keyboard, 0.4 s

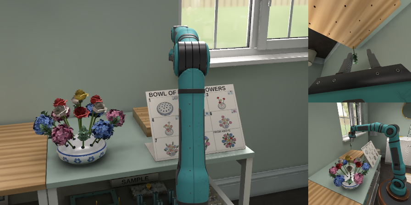R 134 387 1769, 3 91 41, -95 -10 31, 43. Base. Camera 1423, 0 30 95, 100 1 0

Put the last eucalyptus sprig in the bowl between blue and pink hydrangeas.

> d51 f15 w72 k1 e7 l4
